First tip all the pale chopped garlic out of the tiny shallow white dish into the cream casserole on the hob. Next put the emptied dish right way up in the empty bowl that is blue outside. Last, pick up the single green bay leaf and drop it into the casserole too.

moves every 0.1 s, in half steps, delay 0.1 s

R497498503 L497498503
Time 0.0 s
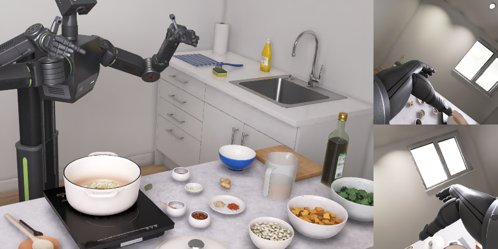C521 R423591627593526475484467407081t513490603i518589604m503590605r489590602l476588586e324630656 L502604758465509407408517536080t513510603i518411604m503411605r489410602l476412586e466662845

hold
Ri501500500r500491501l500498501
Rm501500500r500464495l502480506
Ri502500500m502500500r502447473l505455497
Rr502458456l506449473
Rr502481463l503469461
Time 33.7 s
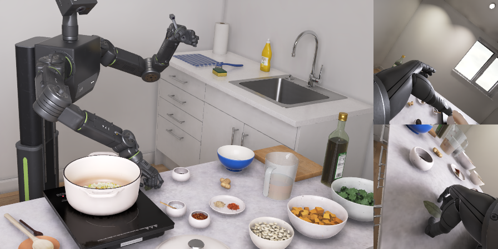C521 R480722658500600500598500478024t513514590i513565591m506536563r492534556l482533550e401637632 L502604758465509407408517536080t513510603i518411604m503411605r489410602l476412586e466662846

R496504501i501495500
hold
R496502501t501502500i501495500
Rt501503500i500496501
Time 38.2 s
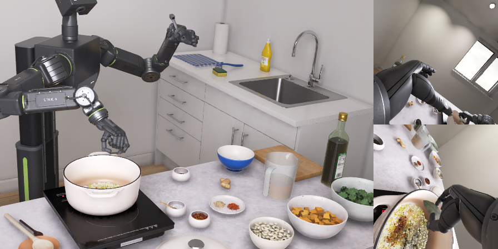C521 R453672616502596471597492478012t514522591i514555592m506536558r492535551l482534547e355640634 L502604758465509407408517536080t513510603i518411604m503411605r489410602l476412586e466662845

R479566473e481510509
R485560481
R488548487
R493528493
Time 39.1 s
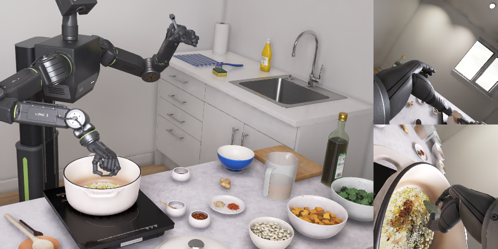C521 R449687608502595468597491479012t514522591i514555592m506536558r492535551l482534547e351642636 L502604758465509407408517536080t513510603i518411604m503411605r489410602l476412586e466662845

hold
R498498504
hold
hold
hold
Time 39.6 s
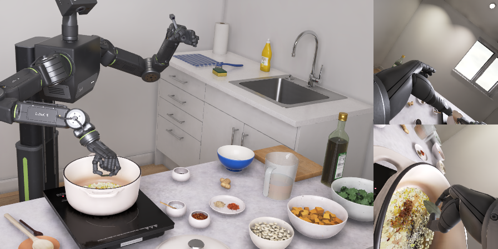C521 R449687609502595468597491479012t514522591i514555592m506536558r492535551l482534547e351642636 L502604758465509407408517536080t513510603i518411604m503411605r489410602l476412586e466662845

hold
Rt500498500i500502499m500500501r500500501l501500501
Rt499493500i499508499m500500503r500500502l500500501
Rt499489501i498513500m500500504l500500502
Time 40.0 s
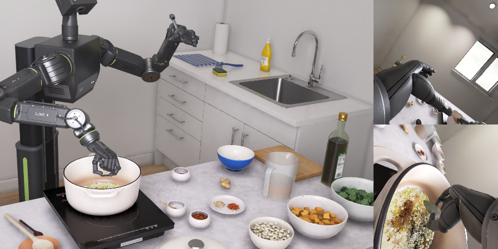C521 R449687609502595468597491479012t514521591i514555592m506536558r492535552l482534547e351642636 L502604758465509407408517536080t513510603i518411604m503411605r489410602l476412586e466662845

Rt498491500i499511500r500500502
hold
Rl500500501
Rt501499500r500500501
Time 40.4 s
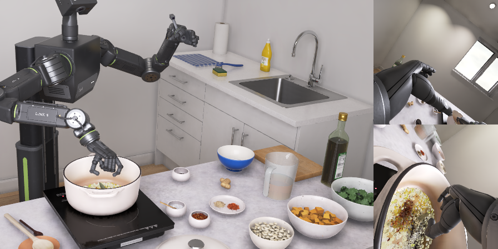C521 R449687609502595468597491479029t512511591i513568592m506536562r492535554l482533549e351642636 L502604758465509407408517536080t513510603i518411604m503411605r489410602l476412586e466662845

R499496501t501498501i500502501
R499484501t501496502i499504502r500499501
R499468501t500497502i500503503
R498450504t500494507i500507508
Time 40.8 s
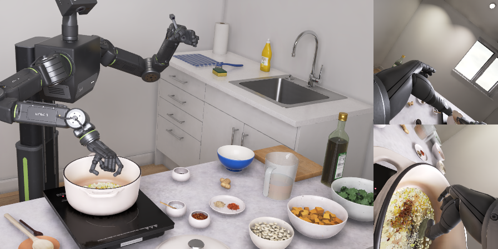C521 R449687609502595468597491479033t513508592i513570593m506536562r492534555l482533549e351642636 L502604758465509407408517536080t513510603i518411604m503411605r489410602l476412586e466662845

R497434508499500499500t499497504i500502502l501499501
R495420515497500494500t500496505i500505506
R492410524496502493500t500497503e493508504
R488404535495502488500t500494507i500508507e490514507
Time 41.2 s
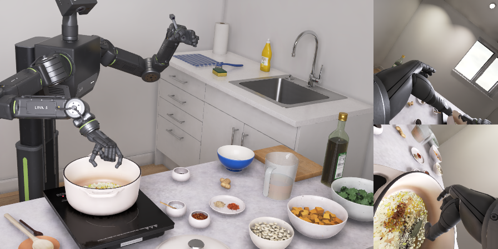C521 R448677609503595468597490479040t513503598i513576599m506536562r492534555l482533550e350642637 L502604758465509407408517536080t513510603i518411604m503411605r489410602l476412586e466662845

R485400543494500487500t501494505i500503503
R483402547494500484500t501494503i500503501
R483406547494500484500t500498501i500500501
R486418542495502486500t499495499i500506499
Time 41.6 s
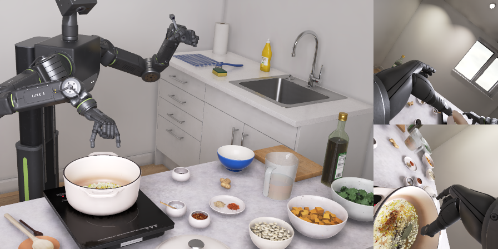C521 R447660616510593465596482479051t513496604i512583605m506536562r492534556l482533550e348644638 L502604758465509407408517536080t513510603i518411604m503411605r489410602l476412586e466662845

R488432535495500488500t499495499
R493458522
hold
R498494504
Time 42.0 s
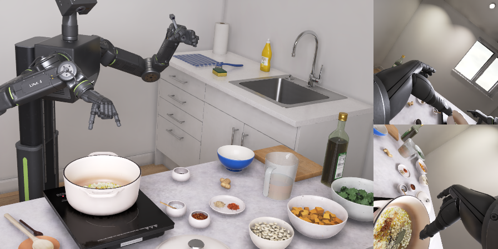C521 R445648622516591462594474479060t512490603i512588604m506536562r492534556l482533550e348644638 L502604758465509407408517536080t513510603i518411604m503411605r489410602l476412586e466662845

hold
hold
hold
hold
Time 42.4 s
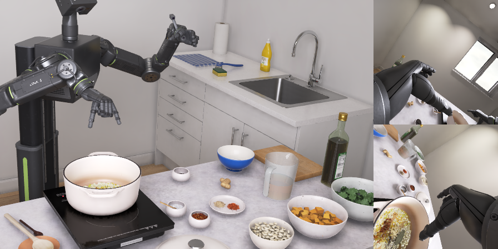C521 R445647622516591462594474479060t512490603i512588604m506536562r492534556l482533550e348644638 L502604758465509407408517536080t513510603i518411604m503411605r489410602l476412586e466662845

hold
hold
hold
hold
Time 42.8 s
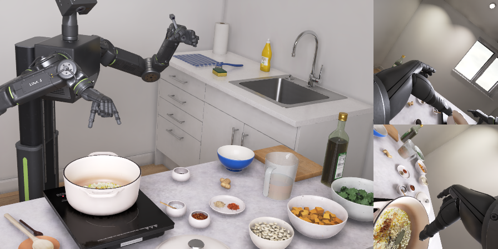C521 R445647622516591462594474479060t512490603i512588604m506536562r492534556l482533550e348644638 L502604758465509407408517536080t513510603i518411604m503411605r489410602l476412586e466662845

hold
hold
hold
hold
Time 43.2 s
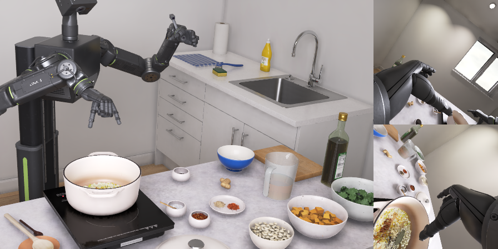C521 R445647622516591462594474479060t512490603i512588604m506536562r492534556l482533550e348644638 L502604758465509407408517536080t513510603i518411604m503411605r489410602l476412586e466662845

hold
hold
hold
hold
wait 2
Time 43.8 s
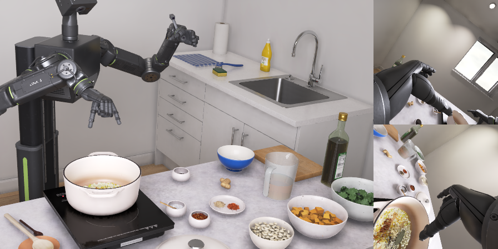C521 R445647622516591462594474479060t512490603i512588604m506536562r492534556l482533550e348644638 L502604758465509407408517536080t513510603i518411604m503411605r489410602l476412586e466662845

hold
hold
hold
hold
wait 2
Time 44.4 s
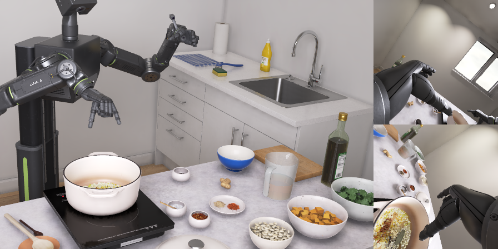C521 R445647622516591462594474479060t512490603i512588604m506536562r492534556l482533550e348644638 L502604758465509407408517536080t513510603i518411604m503411605r489410602l476412586e466662845

hold
hold
hold
hold
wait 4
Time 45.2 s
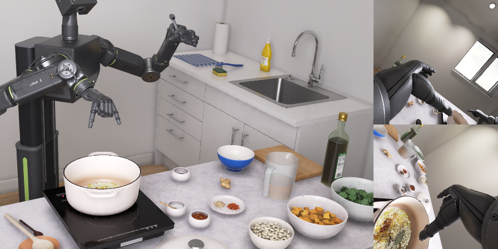C521 R445647622516591462594474479060t512490603i512588604m506536562r492534556l482533550e348644638 L502604758465509407408517536080t513510603i518411604m503411605r489410602l476412586e466662845

hold
hold
hold
hold
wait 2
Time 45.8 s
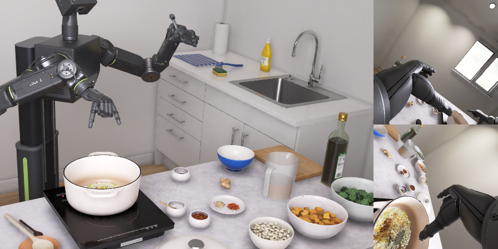C521 R445647622516591462594474479060t512490603i512588604m506536562r492534556l482533550e348644638 L502604758465509407408517536080t513510603i518411604m503411605r489410602l476412586e466662845

hold
hold
hold
hold
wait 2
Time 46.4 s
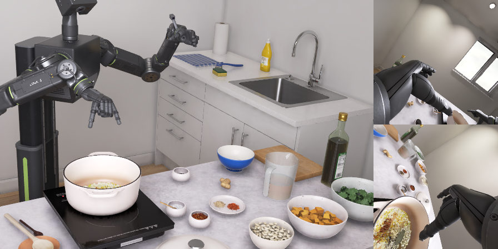C521 R445647622516591462594474479060t512490603i512588604m506536562r492534556l482533550e348644638 L502604758465509407408517536080t513510603i518411604m503411605r489410602l476412586e466662845

hold
hold
hold
hold
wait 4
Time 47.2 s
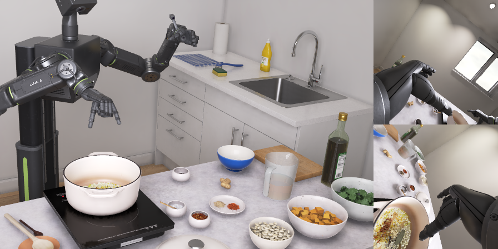C521 R445647622516591462594474479060t512490603i512588604m506536562r492534556l482533550e348644638 L502604758465509407408517536080t513510603i518411604m503411605r489410602l476412586e466662845

hold
hold
hold
hold
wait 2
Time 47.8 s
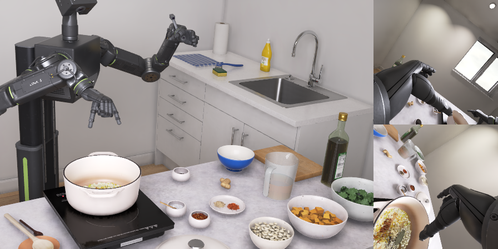C521 R445647622516591462594474479060t512490603i512588604m506536562r492534556l482533550e348644638 L502604758465509407408517536080t513510603i518411604m503411605r489410602l476412586e466662845

hold
hold
hold
hold
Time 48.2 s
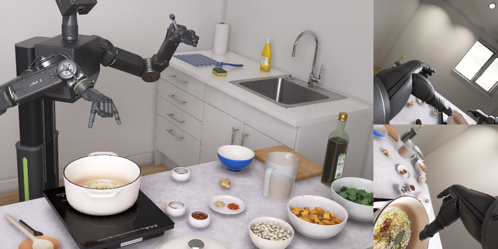C521 R445647622516591462594474479060t512490603i512588604m506536562r492534556l482533550e348644638 L502604758465509407408517536080t513510603i518411604m503411605r489410602l476412586e466662845

done
